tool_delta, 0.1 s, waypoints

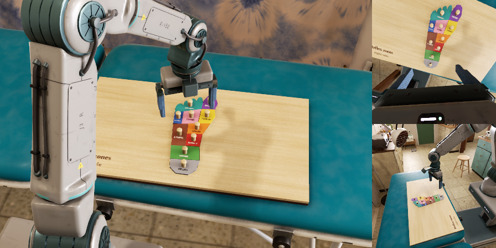R -9 821 797, 0 100 0, 97 0 23, 110. Camera 1733, -1 74 67, 100 1 0

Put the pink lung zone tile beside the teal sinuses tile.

done
